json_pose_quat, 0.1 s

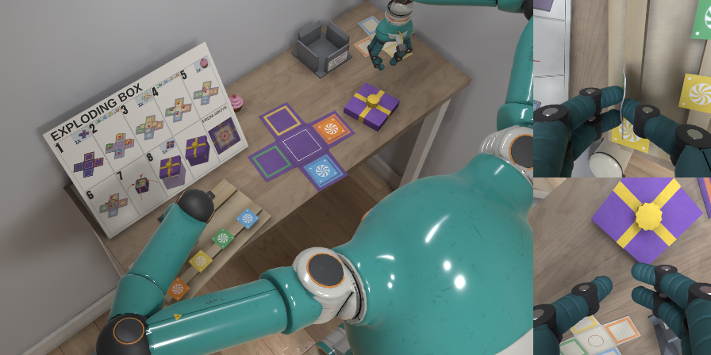R 523 -332 910, -1 0 -100, 43 90 -1, 16, tips 0 -17 145, 12 16 146, -12 16 146. L 420 353 868, 37 10 -92, -90 -22 -38, 0, tips 0 7 145, 12 -7 146, -12 -7 146. Base. Camera -162 503 2021, 43 -29 -85, -56 -83 0
{"right": {"position": [0.523, -0.332, 0.910], "rotation": [0.006, -0.222, -0.975, 0.004], "gripper": 0.016, "thumb": [0.000, -0.017, 0.145], "index": [0.012, 0.016, 0.146], "middle": [-0.012, 0.016, 0.146]}, "left": {"position": [0.420, 0.353, 0.868], "rotation": [0.155, -0.771, 0.606, -0.117], "gripper": 0.000, "thumb": [0.000, 0.007, 0.145], "index": [0.012, -0.007, 0.146], "middle": [-0.012, -0.007, 0.146]}, "base": [0.000, 0.000, 0.000]}

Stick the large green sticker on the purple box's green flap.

{"right": {"thumb": [0.000, -0.018, 0.146], "index": [0.012, 0.016, 0.147], "middle": [-0.012, 0.015, 0.147]}, "left": {"position": [0.426, 0.333, 0.877], "rotation": [0.154, -0.763, 0.616, -0.119], "gripper": 0.001, "thumb": [0.000, -0.002, 0.140], "index": [0.012, 0.000, 0.143], "middle": [-0.012, 0.000, 0.143]}}
